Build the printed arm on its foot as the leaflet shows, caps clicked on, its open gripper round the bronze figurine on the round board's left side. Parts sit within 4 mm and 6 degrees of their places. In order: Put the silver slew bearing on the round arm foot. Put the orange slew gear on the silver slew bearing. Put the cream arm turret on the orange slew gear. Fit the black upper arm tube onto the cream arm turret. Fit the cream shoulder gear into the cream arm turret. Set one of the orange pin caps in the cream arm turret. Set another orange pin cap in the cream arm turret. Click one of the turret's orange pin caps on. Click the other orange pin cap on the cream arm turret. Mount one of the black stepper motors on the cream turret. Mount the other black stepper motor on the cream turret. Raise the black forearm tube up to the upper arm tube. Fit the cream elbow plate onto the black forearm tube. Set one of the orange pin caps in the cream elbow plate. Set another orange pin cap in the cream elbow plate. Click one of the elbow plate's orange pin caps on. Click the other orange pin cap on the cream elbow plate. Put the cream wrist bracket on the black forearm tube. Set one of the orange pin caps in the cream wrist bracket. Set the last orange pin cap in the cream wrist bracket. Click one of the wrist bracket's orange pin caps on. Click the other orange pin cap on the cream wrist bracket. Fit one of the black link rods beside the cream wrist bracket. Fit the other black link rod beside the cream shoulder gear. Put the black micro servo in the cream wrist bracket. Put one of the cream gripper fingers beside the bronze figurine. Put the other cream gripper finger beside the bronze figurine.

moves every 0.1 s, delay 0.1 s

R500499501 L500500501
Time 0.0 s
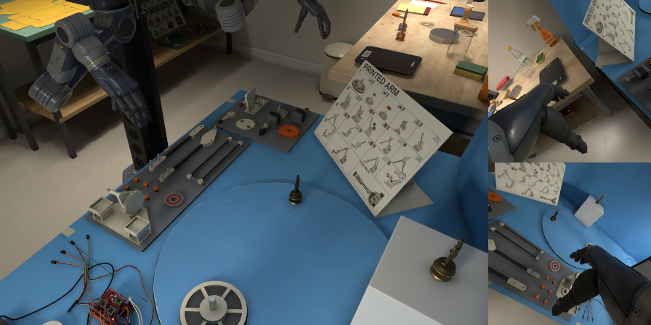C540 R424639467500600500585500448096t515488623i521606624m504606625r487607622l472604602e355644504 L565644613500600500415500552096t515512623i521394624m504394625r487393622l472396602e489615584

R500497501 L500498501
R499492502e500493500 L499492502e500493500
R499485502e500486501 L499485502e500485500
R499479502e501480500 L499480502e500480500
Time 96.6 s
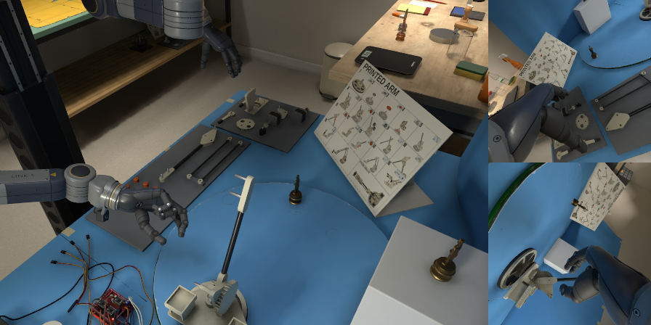C540 R457663386554526420582505557030t515524624i524569625m506569625r490540566l479539559e340631378 L479641531500600500414500551096t515512623i521394624m504394625r487393622l472396602e464578475

R485487522512512497500
R485487521512513497500
R485487521512513497500
R485487521512513497500
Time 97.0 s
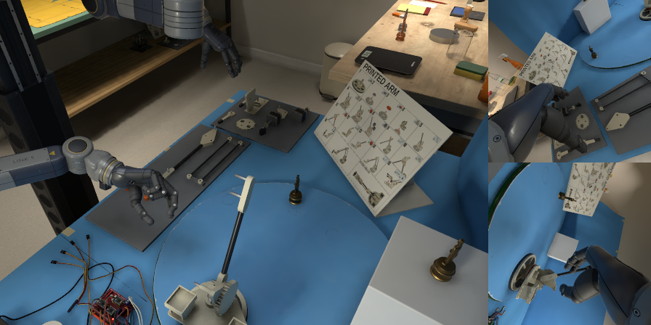C540 R449657396539541417592491538030t515524624i524569625m506569625r490540566l479539559e340639387 L479641531500600500414500551096t515512623i521394624m504394625r487393622l472396602e464578475

R485487521512512497500
R485487520512512497500
R487489518510511497500
R489491515508509498500
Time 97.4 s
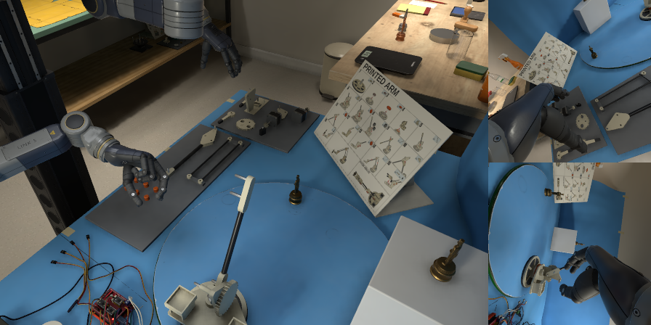C540 R444653404528553420596482521030t515524624i524569625m506569625r490540566l479539559e342647398 L479641531500600500414500551096t515512623i521394624m504394625r487393622l472396602e464578475

R492493510506506499500
R494495507504504499500
hold
hold
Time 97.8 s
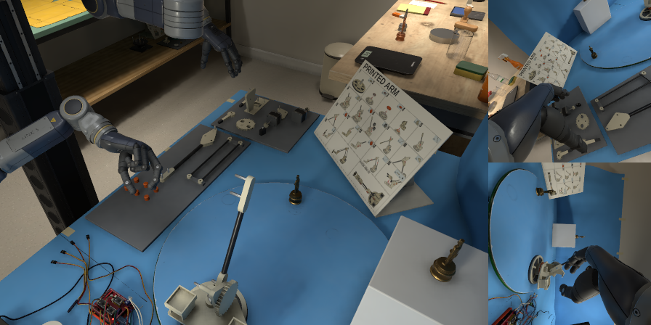C540 R440651409522559422597479511030t515524624i524569625m506569625r490540566l479539559e343649403 L479641532500600500414500551096t515512623i521394624m504394625r487393622l472396602e464578475

hold
B500502500
B499506500
B499513500
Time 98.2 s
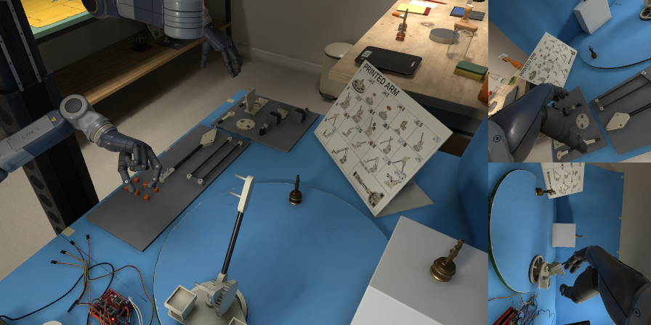C540 R441651409522559422597478511030t515524624i524569625m506569625r490540566l479539559e344649404 L480641532500600500414500551096t515512623i521394624m504394625r487393622l472396602e465578476

R500499502500500500500 B498521500
B498528501
B497534501
B497540501
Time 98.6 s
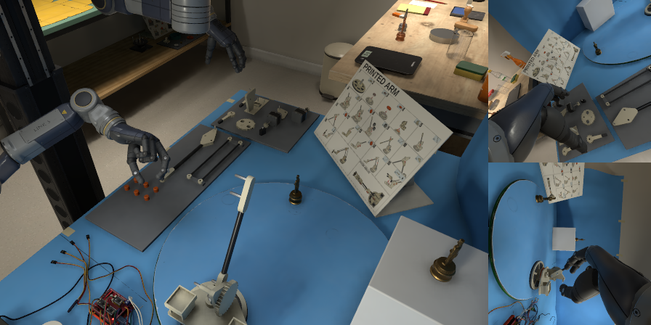C540 R446651420522559423597478511030t515524624i524569625m506569625r490540566l479539559e349649414 L485641543500600500414500550096t515512623i521394624m504394625r487393622l472396602e470578487

R499500501 B496546500
B495551500
B495555501
B495559501
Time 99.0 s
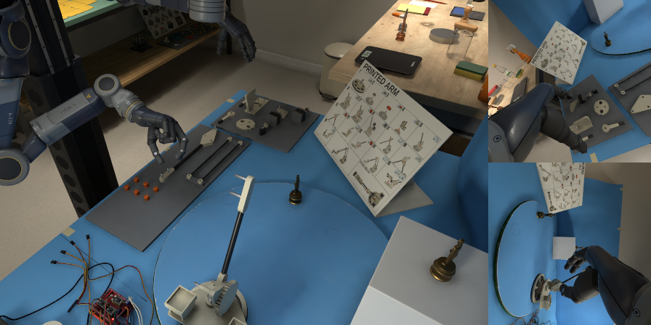C540 R455651440522559422597478511030t515524624i524569625m506569625r490540566l479539559e358649434 L494641563500600500414500550096t515512623i521394624m504394625r487393622l472396602e479578508

B495562501
B494565501
B494567501
B494567501
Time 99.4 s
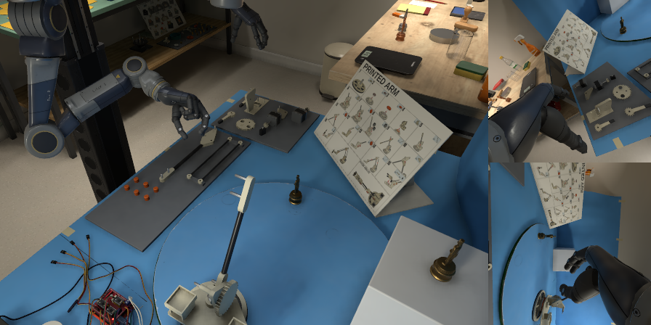C540 R468651467522559423597479512030t515524624i524569625m506569625r490540566l479539559e371649460 L506641590500600500413500550096t515512623i521394624m504394625r487393622l472396602e492578534

B494567501
B494567501
B494566501
B495564501
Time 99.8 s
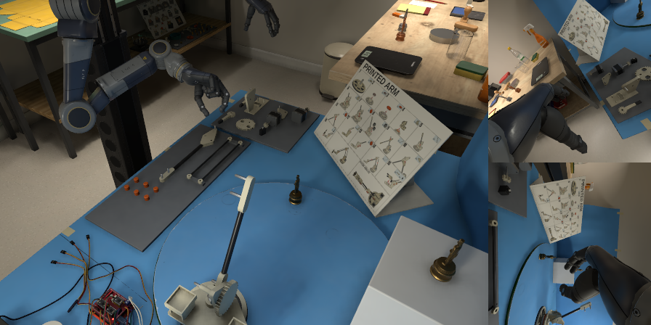C540 R483651498523559423597479512030t515524624i524569625m506569625r490540566l479539559e384649487 L520641621500600500413500550096t515512623i521394624m504394625r487393622l472396602e504578561

B495561501
B495557501
B495553501
B496548501
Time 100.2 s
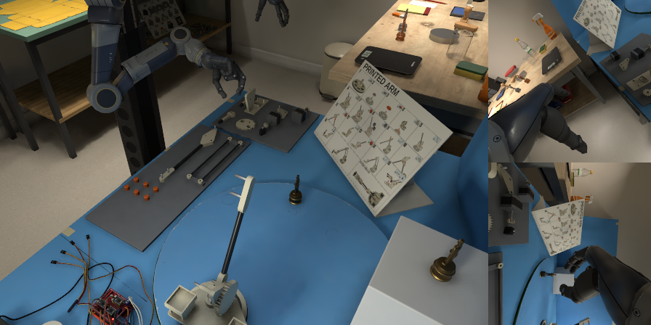C540 R493651521523559423597479512030t515524624i524569625m506569625r490540566l479539559e395649511 L531641644500600500413500549096t515512623i521394624m504394625r487393622l472396602e515578585

B496543501
B497538501
B497531500
B498524500
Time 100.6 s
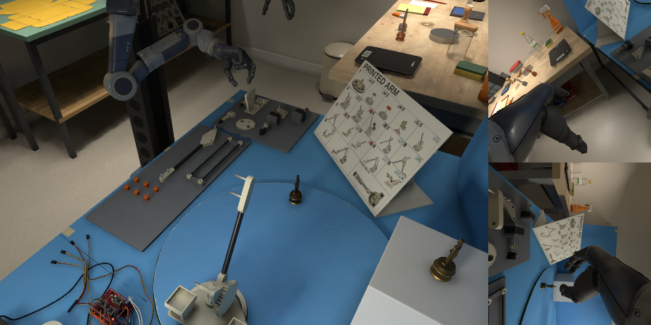C540 R500651535523559422597479512030t515524624i524569625m506569625r490540566l479539559e402649526 L537641659500600500413500549096t515512623i521394624m504394625r487393622l472396602e522578601

B498518500
B499511500
hold
hold
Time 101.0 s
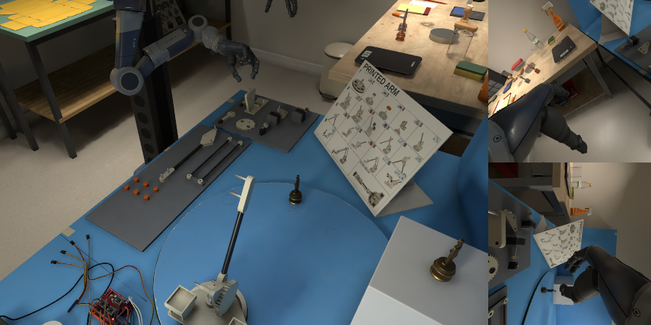C540 R502651539523559423597479512030t515524624i524569625m506569625r490540566l479539559e404649531 L539641663500600500413500549096t515512623i521394624m504394625r487393622l472396602e524578606

Rt500499500i500501500m500501500
R499501500502502500500t500491500i500510500m500509500
R500503502503504499500t500483500i500518500m500518500
R500507502506506498500t500479500i500521500m500521500
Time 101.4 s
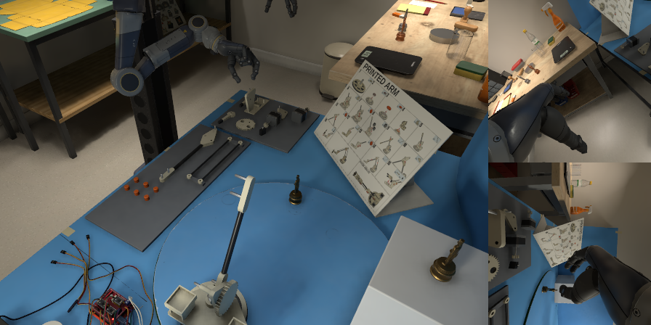C540 R501652538521561424597478509046t515517624i524578625m506578626r490540566l479539559e404650533 L539641662500600500413500549096t515512623i521394624m504394625r487393622l472396602e524578606

R500510501509508498500
R500512500511511498500
R500513501512512497500t500497500
R500514501513513497500
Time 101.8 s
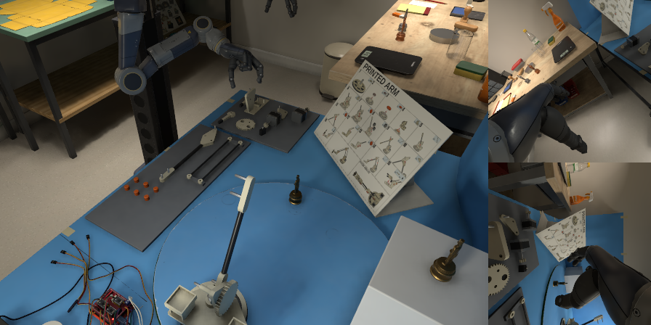C540 R502657539512572432596474490076t515501624i524592625m506592626r490540566l479539559e405652541 L539641662500600500413500549096t515512623i521394624m504394625r487393622l472396602e524578606

R500514500513513497500
R499514500513513497500
R499515500514513497500
R500515500514513497500
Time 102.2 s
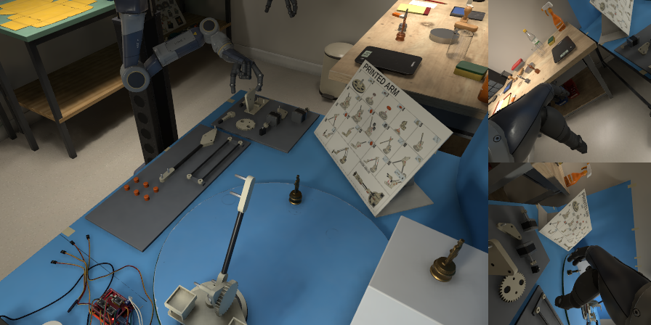C540 R502665540503585447590475465076t515501625i524592625m506592626r490540566l479539559e407654551 L539641662500600500413500549096t515512623i521394624m504394625r487393622l472396602e524578606

R500514500513513497500
R500515500513512497500
R499515500513513497500
R499514500513513497500
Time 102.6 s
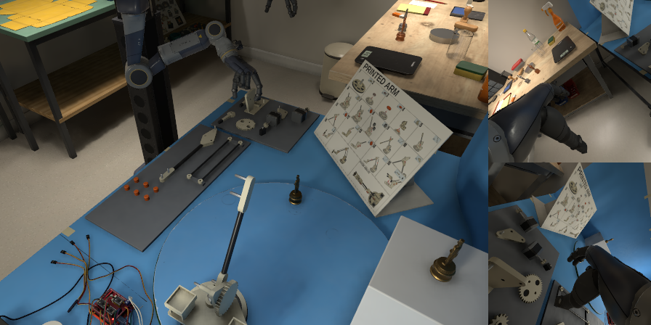C540 R502672540498594465580480443076t515501625i524592625m506592626r490540566l479539559e408655559 L539641662500600500413500549096t515512623i521394624m504394625r487393622l472396602e524578606

R499515500513513497500
R499515499513513497500
R499515500513512497500
R499516500512512497500e503500505
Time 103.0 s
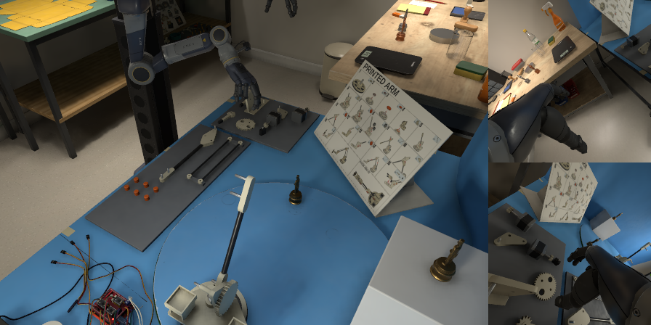C540 R502679541498599485566490426076t515501625i524592625m506592626r490540566l479539559e410655565 L539641662500600500413500549096t515512623i521394624m504394625r487393622l472396602e524578606

R499517499511511497500
R498517499509509498500
R498516500506506499500
R499513500503503499500
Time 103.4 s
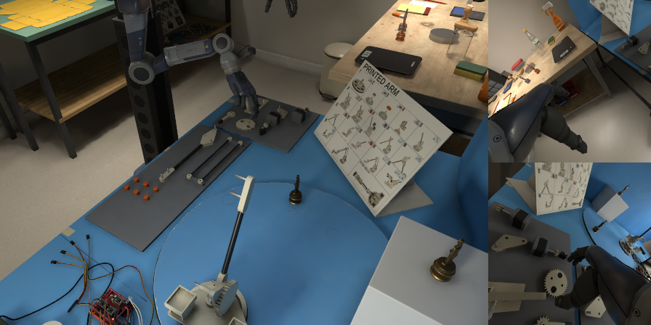C540 R502687541500600499555499417076t515501625i524592625m506592626r490540566l479539559e410655565 L539641662500600500413500549096t515512623i521394624m504394625r487393622l472396602e524578606

R499509500502501499500
R499504500
R499501500500500500500
hold
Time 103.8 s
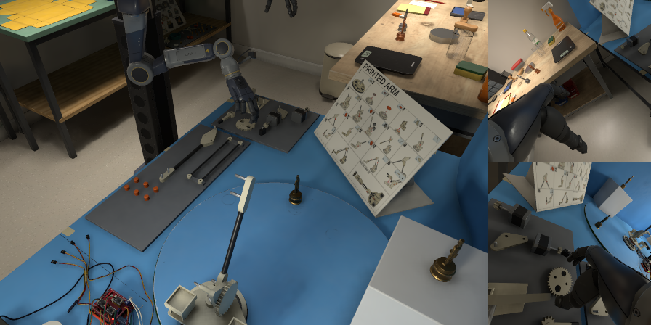C540 R502689541501600500554500416076t515501625i524592625m506592626r490540566l479539559e409655564 L539641662500600500413500549096t515512623i521394624m504394625r487393622l472396602e524578606

hold
R498503500
R498508499
R497513499499500500500
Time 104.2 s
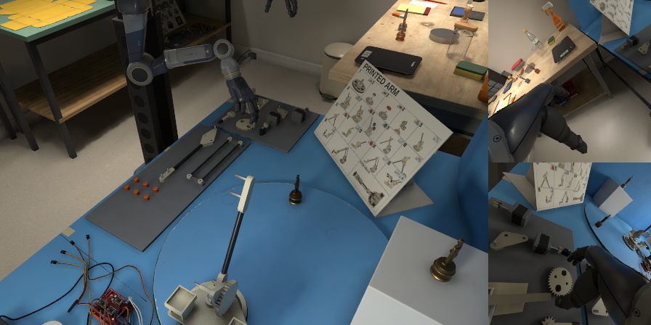C540 R502692541500600500554500416076t515501625i524592625m506592626r490540566l479539559e409655562 L539641662500600500413500549096t515512623i521394624m504394625r487393622l472396602e524578606

R497515499
R498515499
R499512500
R499508500
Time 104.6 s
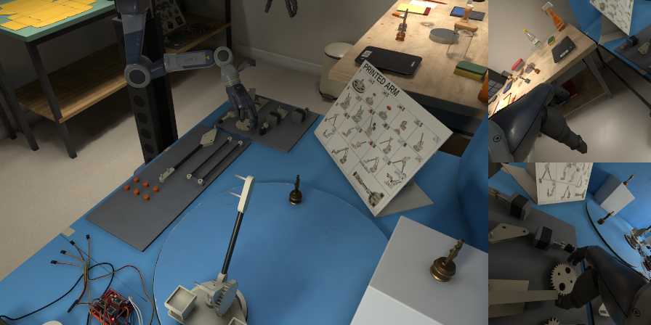C540 R501698541500600499554499416076t515501625i524592625m506592626r490540566l479539559e408655558 L539641662500600500413500549096t515512623i521394624m504394625r487393622l472396602e524578606

R499505500
R498504500500500500500
Rm501501500
hold
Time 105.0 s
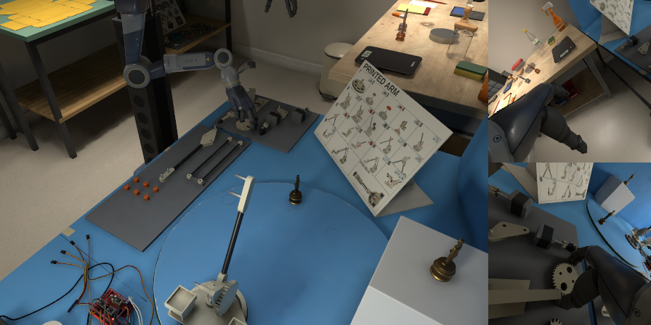C540 R501698541501600499554499416076t515501624i524592625m506592625r490540566l479539559e407655558 L538641662500600500413500549096t515512623i521394624m504394625r487393622l472396602e524578606

Rm501501500
Rt500504500i500495500m500496500
Rt500505500i500494500m500495500
Ri500494500
Rt500506500i500494500
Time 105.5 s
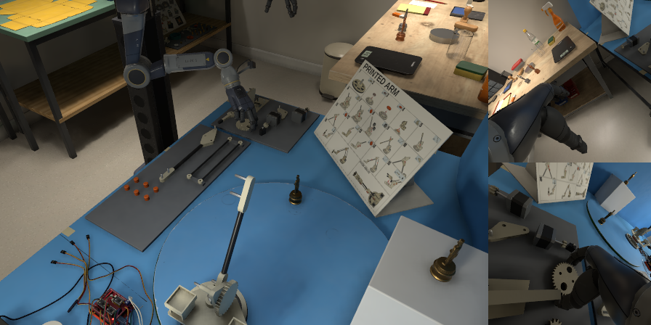C540 R501698541501600499554499416074t515501624i524587625m506592625r490540566l479539559e407655558 L539641662500600500413500549096t515512623i521394624m504394625r487393622l472396602e524578606

Ri500494500
Rt500507500i500494500
Ri500495500m500499500
Rt500505501i500499500
